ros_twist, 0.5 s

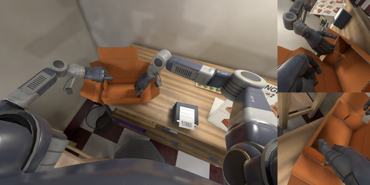R 460 -10 69, 3 -29 -96, -6 95 -29, 0, tips 64 96 80, 23 80 105, 5 84 111, -13 78 105, -31 68 91. L 467 233 117, 37 -29 -88, 0 95 -31, 30, tips 17 -16 107, 16 -78 107, 6 -43 74, -10 -40 66, -21 -39 60. Base. Head 6 59. Camera 100 8 632, 51 5 -86, 10 -99 0

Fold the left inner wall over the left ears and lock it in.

right_twist: {linear: {x: 0.000, y: 0.000, z: 0.000}, angular: {x: 0.00, y: 0.00, z: 0.00}}
right_gripper: {position: 0.000}
right_thumb: {thumb_x: 0.000, thumb_y: 0.000, thumb_z: 0.000}
right_index: {index_x: 0.000, index_y: 0.000, index_z: 0.000}
right_middle: {middle_x: 0.000, middle_y: 0.000, middle_z: 0.000}
right_ring: {ring_x: 0.000, ring_y: 0.000, ring_z: 0.002}
right_little: {little_x: 0.000, little_y: 0.000, little_z: 0.000}
left_twist: {linear: {x: -0.073, y: 0.066, z: 0.092}, angular: {x: -0.02, y: 0.01, z: -0.05}}
left_gripper: {position: 0.030}
left_thumb: {thumb_x: 0.000, thumb_y: 0.000, thumb_z: 0.000}
left_index: {index_x: 0.000, index_y: 0.000, index_z: 0.000}
left_middle: {middle_x: 0.000, middle_y: 0.000, middle_z: 0.000}
left_ring: {ring_x: 0.000, ring_y: 0.000, ring_z: 0.000}
left_little: {little_x: 0.000, little_y: 0.000, little_z: 0.000}
cmd_vel: {linear: {x: 0.000, y: 0.000}, angular: {z: 0.000}}
head: {pan: 0.00, tilt: 0.00}
